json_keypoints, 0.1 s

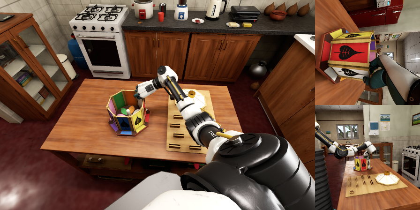R 588 -289 943, 69 18 -70, -16 98 9, 2, tips 14 37 124, 24 53 125, 6 54 126, -10 43 56, -22 41 51. Base. Head -35 50. Camera 54 -49 1542, 52 -37 -77, -58 -82 0
{"arm": {"points": [505.3, -310.6, 1026.9, 589.7, -300.1, 941.6, 586.2, -278.8, 943.5], "thumb": [14.1, 36.7, 124.0], "index": [24.4, 53.1, 125.4], "middle": [6.2, 53.7, 125.6], "ring": [-10.1, 43.0, 55.8], "little": [-21.8, 41.5, 50.7]}, "base": [0.0, 0.0, 0.000], "head": [-0.615, 0.874]}

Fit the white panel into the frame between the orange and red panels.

{"arm": {"points": [506.4, -310.4, 1033.1, 591.2, -303.7, 947.1, 586.5, -274.7, 949.8], "thumb": [14.1, 31.7, 124.0], "index": [24.4, 58.1, 125.4], "middle": [6.2, 58.7, 125.6], "ring": [-10.2, 43.3, 55.6], "little": [-21.2, 40.7, 51.2]}}
